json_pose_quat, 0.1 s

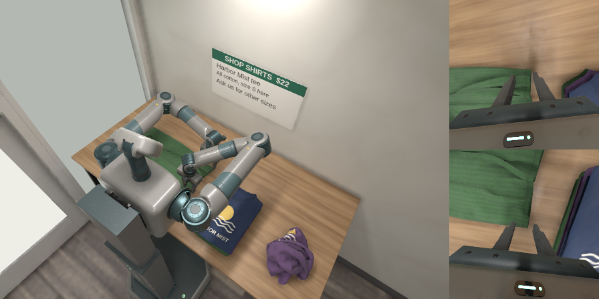R 293 -1 47, 0 9 -100, -2 -100 -9, 49. L 483 -3 47, 0 11 -99, -2 -99 -11, 49. Base. Camera -244 -538 1319, 54 32 -78, 56 -83 4
{"right": {"position": [0.293, -0.001, 0.047], "rotation": [0.043, -0.999, 0.008, 0.001], "gripper": 0.049}, "left": {"position": [0.483, -0.003, 0.047], "rotation": [0.053, -0.999, 0.010, -0.001], "gripper": 0.049}, "base": [0.000, 0.000, 0.000]}

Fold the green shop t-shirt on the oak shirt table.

{"right": {"position": [0.294, 0.000, 0.041]}, "left": {"position": [0.483, -0.003, 0.041]}, "base": [0.000, 0.000, 0.001]}
